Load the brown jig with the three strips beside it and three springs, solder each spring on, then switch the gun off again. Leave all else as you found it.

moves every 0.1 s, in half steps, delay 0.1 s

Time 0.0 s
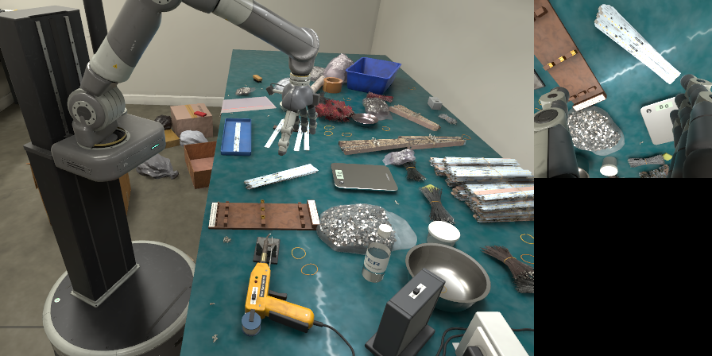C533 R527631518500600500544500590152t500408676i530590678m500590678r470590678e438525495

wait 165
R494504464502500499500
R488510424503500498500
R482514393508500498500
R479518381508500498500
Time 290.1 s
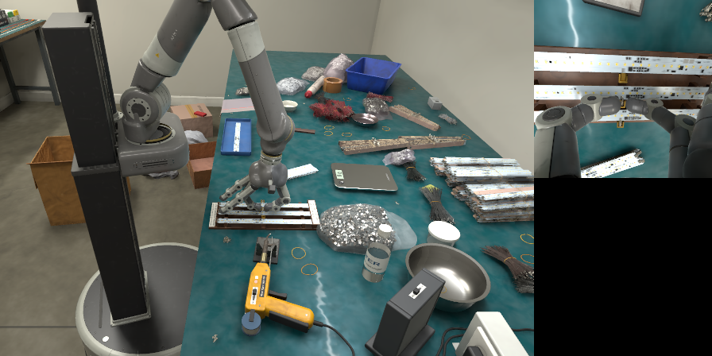C533 R504675479491600500400491497006t500485658i530621661m500514660r470623658e465521504

hold
R498502501t500499501i500505496
Rt500504501i500504496m500495500r500501499
Ri500503497
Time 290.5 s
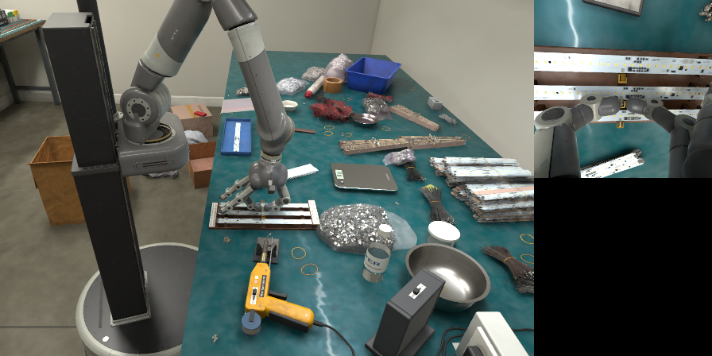C533 R503675479491600500400491497006t500484657i530623659m500514660r470623658e465521504

Rm500494500
Rt500503501
Rt500503501m500499499
Rt500500499i500498502m500496497r500498502
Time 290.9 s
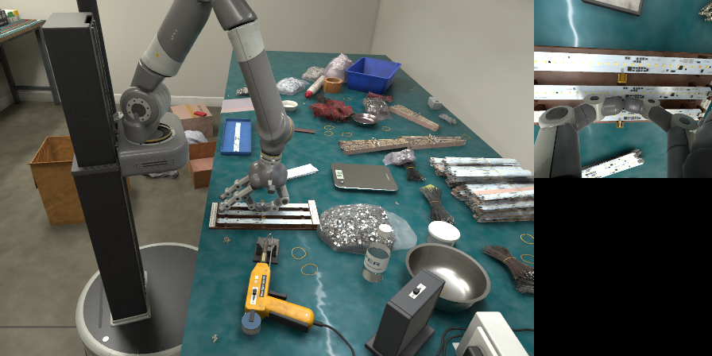C533 R503675479491600500400491497000t500488658i530624657m500510661r470624657e465521504

Ri500493506r500495504
Rt500500499m500494497r500494505
R500502500i500493506r500493506
Ri500494504r500494504
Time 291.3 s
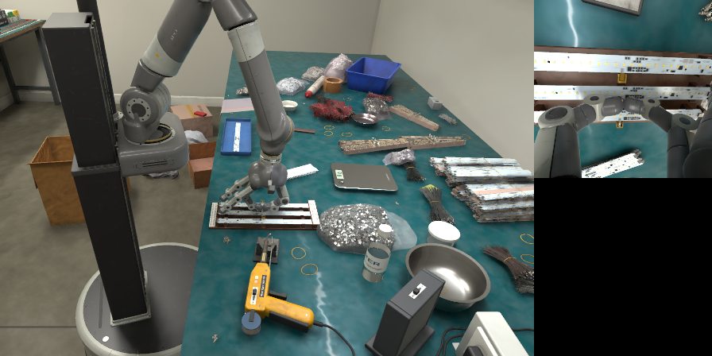C533 R503675479491600500400491497000t500488657i530619662m500510661r470619661e465521504

Rr500493505
hold
Ri500497502r500497503
hold
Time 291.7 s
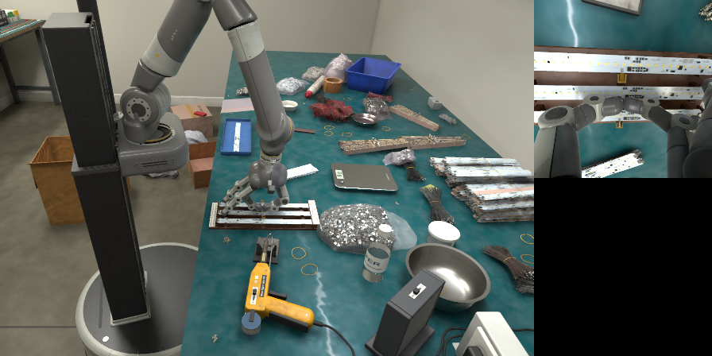C533 R503675479491600500400491497000t500488657i530613666m500510661r470612666e465521504

R500500500
R500498500
R501496502
R504496503
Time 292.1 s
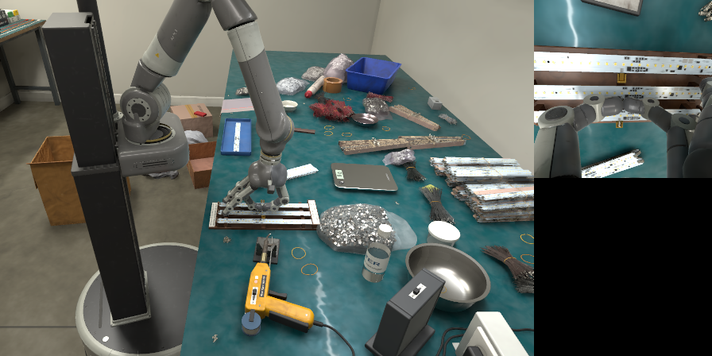C533 R503675479491600500400491497000t500488657i530611668m500509661r470611668e465521505

R504496503r500501499
hold
hold
Rr500499501
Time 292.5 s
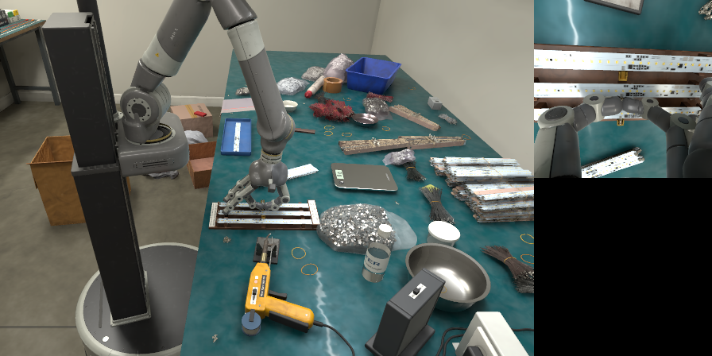C533 R504674480491600500400491497000t500488657i530611668m500508660r470612667e465521505

hold
hold
Rr500501499
hold
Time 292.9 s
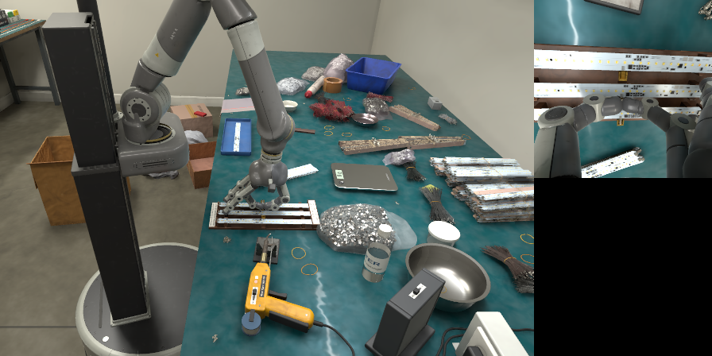C533 R504674480491600500400491497000t500488657i530611668m500508660r470611668e465521505

hold
Rr500499500
Rr500498501
hold
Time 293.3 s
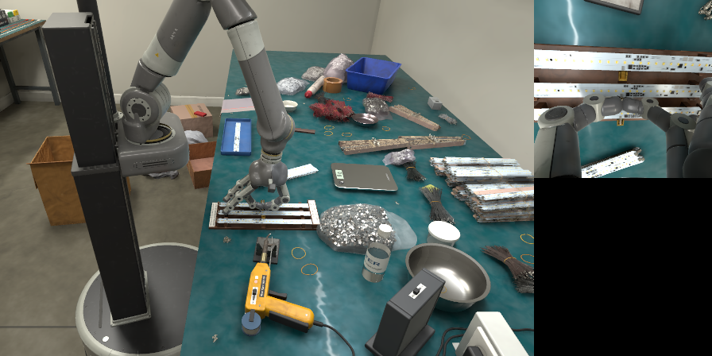C533 R504674480491600500400491497000t500488657i530611668m500508660r470611667e465521505

hold
hold
hold
hold
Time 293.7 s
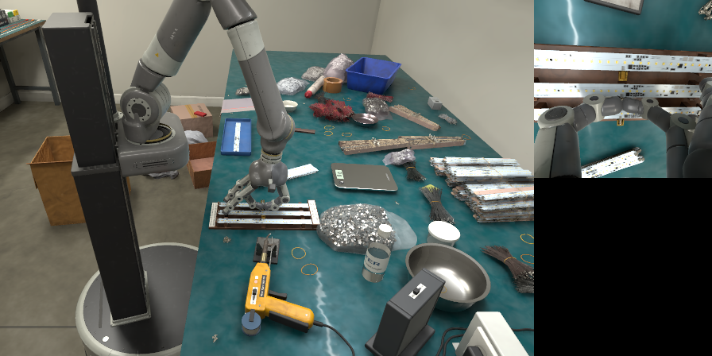C533 R504674480491600500400491497000t500488657i530611668m500508660r470610668e465521505

hold
hold
hold
hold
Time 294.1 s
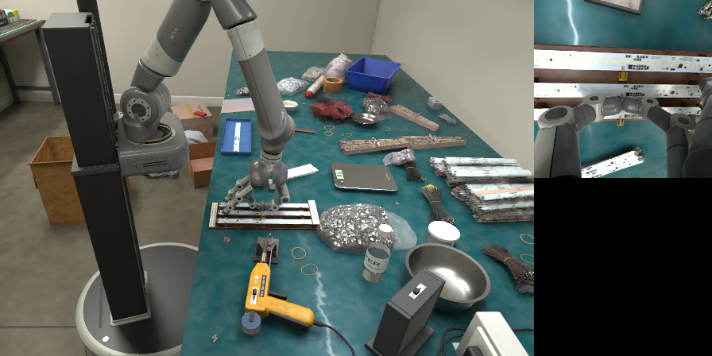C533 R504674480491600500400491497000t500488657i530611668m500508660r470610668e465521505

hold
hold
hold
hold
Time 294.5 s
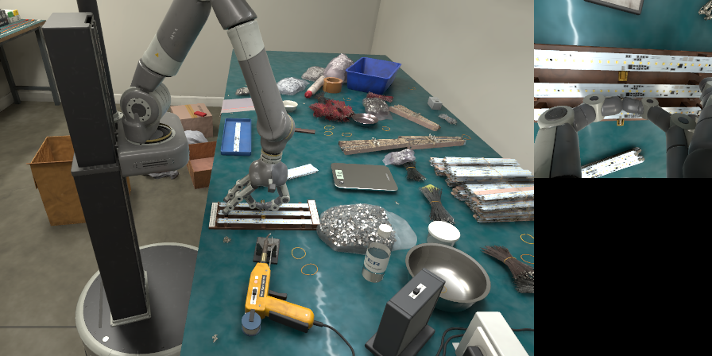C533 R504674480491600500400491497000t500488657i530611668m500508660r470610668e465521505

hold
hold
hold
hold
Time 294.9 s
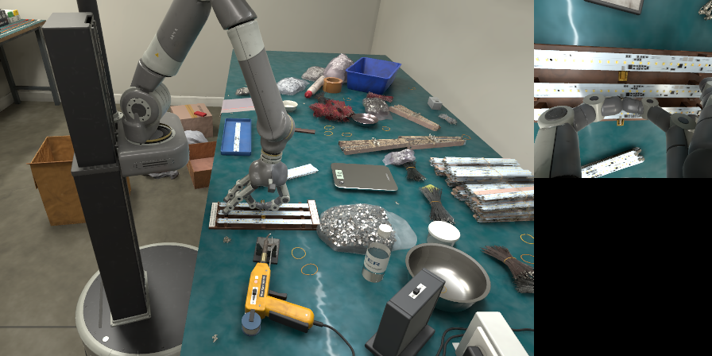C533 R504674480491600500400491497000t500488657i530611668m500508660r470610668e465521505

hold
hold
hold
hold
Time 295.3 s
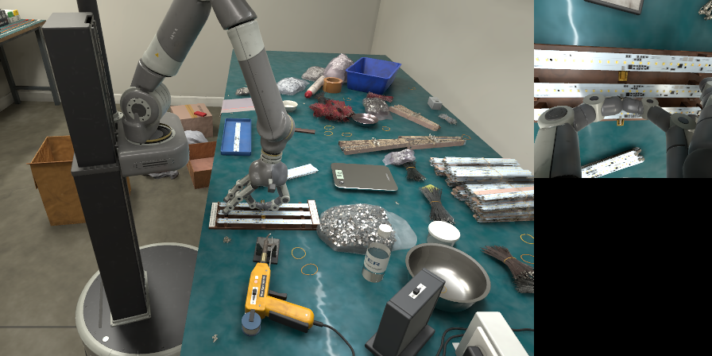C533 R504674480491600500400491497000t500488657i530611668m500508660r470610668e465521505

hold
hold
hold
hold
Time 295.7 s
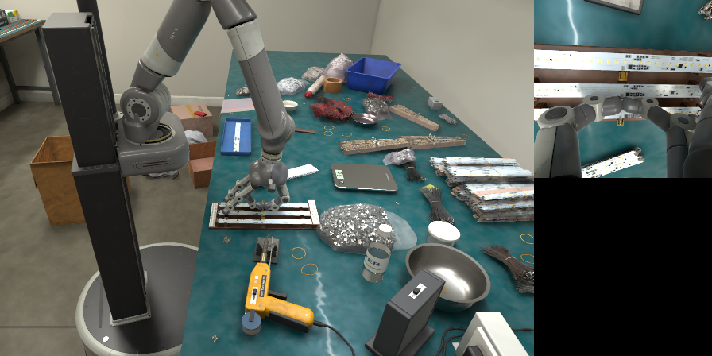C533 R504674480491600500400491497000t500488657i530611668m500508660r470610668e465521505

hold
hold
hold
hold
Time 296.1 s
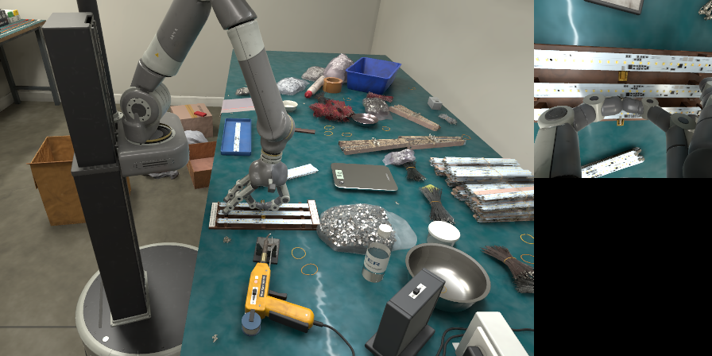C533 R504674480491600500400491497000t500488657i530611668m500508660r470610668e465521505

R500502500
R500504500
hold
R500502500
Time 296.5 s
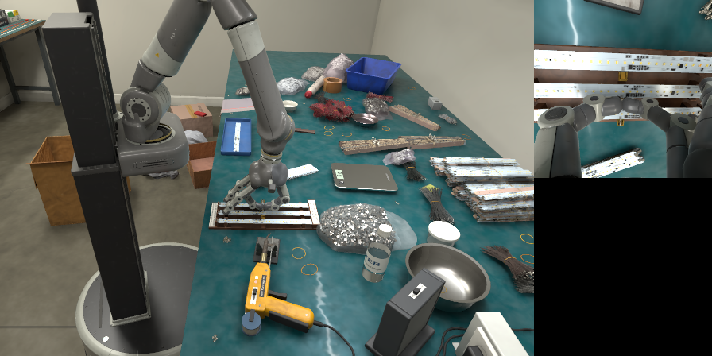C533 R504675480491600500400491497000t500488657i530611668m500508660r470610668e465521505

hold
hold
hold
hold
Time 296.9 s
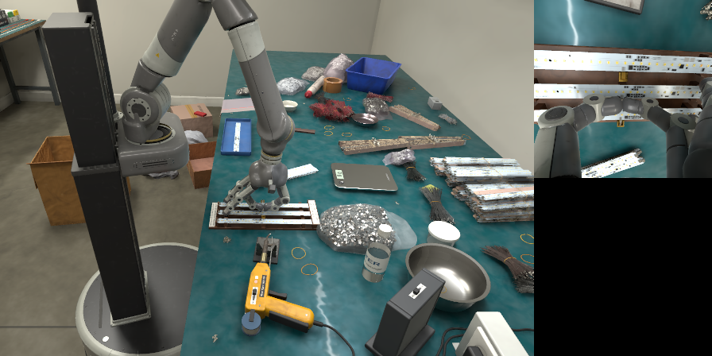C533 R504675480491600500400491497000t500488657i530611668m500508660r470610668e465521505

Rm500497499
Rt500501500m500499499
Rt500499500m500501500
Rt500498500i500501499m500503500r500501499
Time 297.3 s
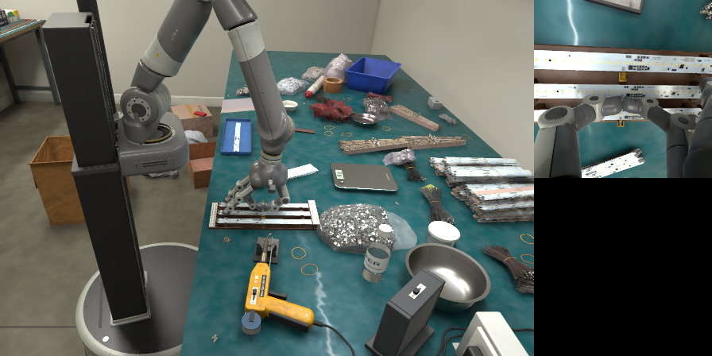C533 R504675480491600500400491497000t500488657i530611668m500508660r470610668e465521505

Rt500497500i500507495m500505500r500507495
Ri500510492r500511492
Ri500509493
Rt500498501
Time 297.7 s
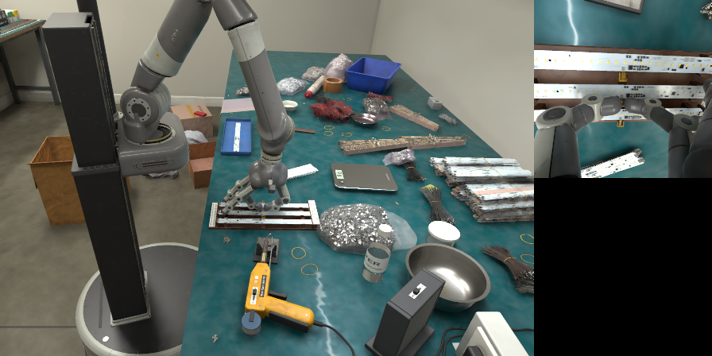C533 R504675480491600500400491497004t500485657i530618662m500513660r470618662e465521505

hold
hold
hold
Rt500498501
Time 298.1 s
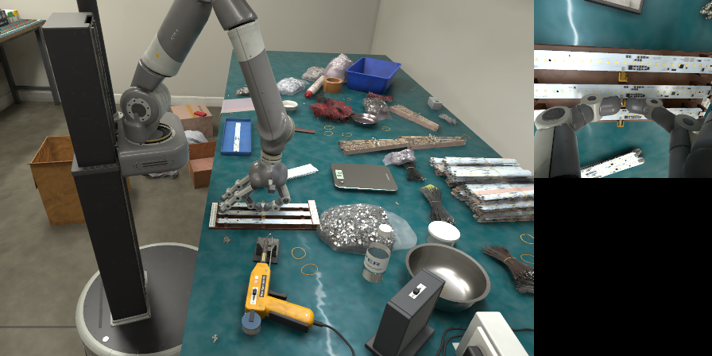C533 R504675480491600500400491497005t500485657i530621660m500513660r470621660e465521505

hold
hold
hold
hold
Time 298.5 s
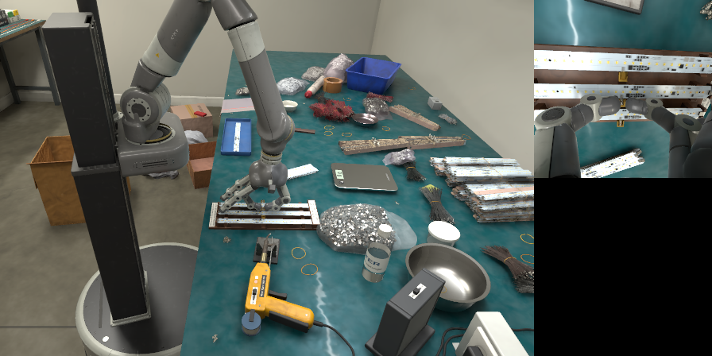C533 R504675480491600500400491497006t500484657i530621660m500513660r470621660e465521505

hold
hold
hold
hold
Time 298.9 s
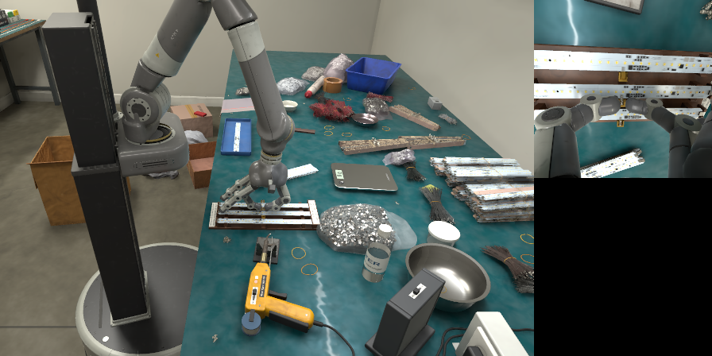C533 R504675480491600500400491497006t500484657i530621660m500513660r470621660e465521505

hold
hold
Rt500499502
hold
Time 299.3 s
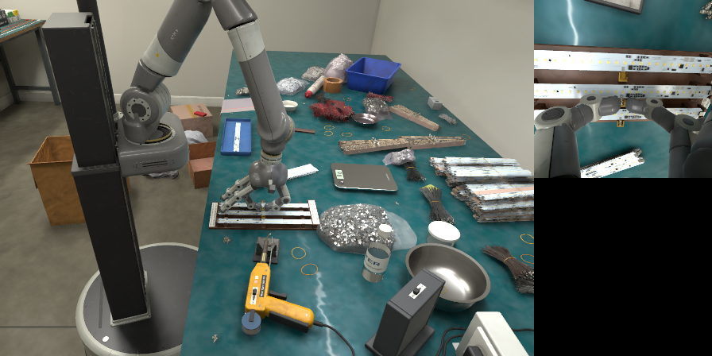C533 R504675480491600500400491497006t500484657i530621660m500513660r470621660e465521505

hold
hold
hold
hold
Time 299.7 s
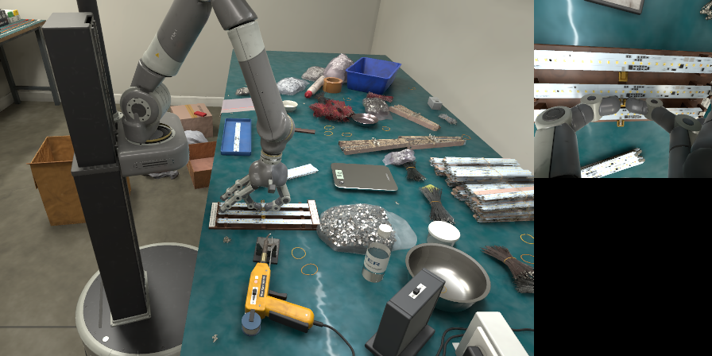C533 R504675480491600500400491497006t500484658i530621660m500513660r470621660e465521505

hold
Rt500498501
hold
hold
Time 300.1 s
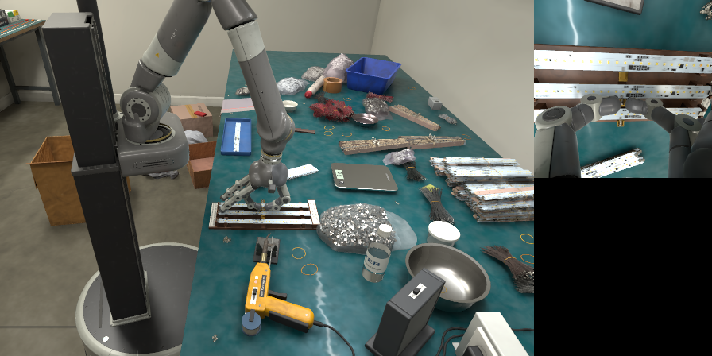C533 R504675480491600500400491497006t500484658i530621660m500513660r470621660e465521505

hold
hold
hold
R500498500t500498501m500501500
